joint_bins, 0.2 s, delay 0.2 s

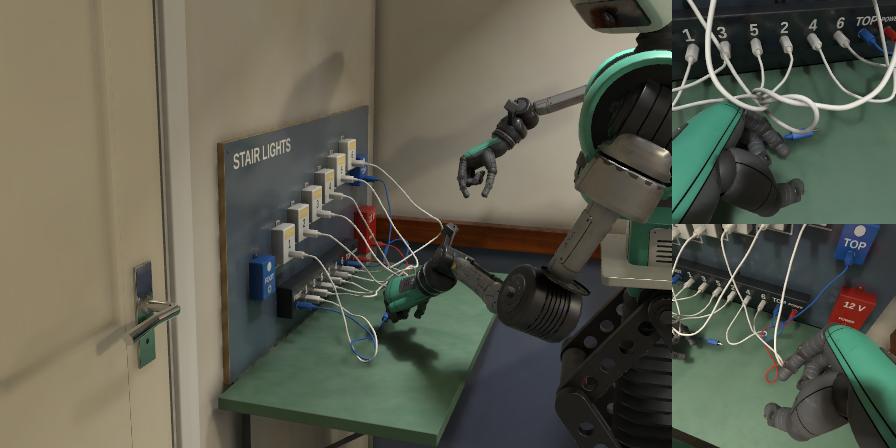R joints 58 114 -77 109 137 -42 -17, 338 -446 1048, -7 49 -87, 100 -1 -9, 14, tips 14 26 124, 15 67 126, 6 43 74, -10 40 66, -21 39 59. L joints 26 5 -64 82 -3 -46 88, 432 -184 836, 2 -59 -81, -100 -5 1, 14, tips 15 -26 125, 15 -67 125, 7 -43 74, -10 -40 66, -21 -39 59. Torso joints 355. Base. Camera 102 1349 1389, 29 -93 -23, -95 -30 1

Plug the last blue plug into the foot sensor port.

128 127 128 127 128 128 128 38 128 128 128 128 128 128 128 128 128 128 128 128 128 128 128 137 117 130 107 133 135 124 36 128 127 128 128 128 128 128 128 128 128 128 128 128 128 128 128 128 128 128
